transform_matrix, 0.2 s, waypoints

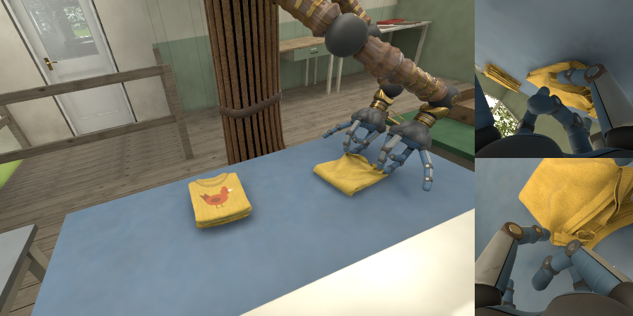R 609 -117 48, -28 -63 -73, 25 68 -69, 26, tips 0 -21 176, -26 0 113, 0 24 179, -139 0 161. L 471 -67 46, -17 -67 -73, 24 69 -69, 26, tips 0 21 176, 141 0 160, 0 -25 179, 26 0 113. Base. Camera 774 -930 586, -63 56 -54, 71 70 -11
right matrix: -0.927 0.248 -0.280 0.609 0.373 0.684 -0.627 -0.117 0.036 -0.686 -0.727 0.048; gripper: 0.026; thumb: 0.000 -0.021 0.176; index: -0.026 0.000 0.113; middle: 0.000 0.024 0.179; ring: -0.139 0.000 0.161
left matrix: -0.957 0.238 -0.167 0.471 0.287 0.688 -0.666 -0.067 -0.044 -0.685 -0.727 0.046; gripper: 0.026; thumb: 0.000 0.021 0.176; index: 0.141 0.000 0.160; middle: 0.000 -0.025 0.179; ring: 0.026 0.000 0.113
base: 0.000 0.000 0.000

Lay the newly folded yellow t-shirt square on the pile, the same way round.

right matrix: -0.929 0.271 -0.253 0.607 0.369 0.749 -0.551 -0.123 0.040 -0.605 -0.795 0.048; gripper: 0.027; thumb: 0.000 -0.022 0.176; ring: -0.140 0.000 0.160
left matrix: -0.956 0.257 -0.144 0.471 0.291 0.751 -0.593 -0.072 -0.045 -0.609 -0.792 0.046; index: 0.140 0.000 0.160; middle: 0.000 -0.024 0.179
